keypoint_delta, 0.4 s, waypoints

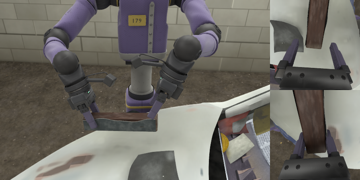R -111 443 557, 39 89 -21, -13 -18 -98, 40. L 50 391 544, -43 90 -11, 13 18 98, 68. Camera 1514, 0 53 85, 100 0 0

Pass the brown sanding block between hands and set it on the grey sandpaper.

R499500500496492461507506539 L481533496502501499502500499
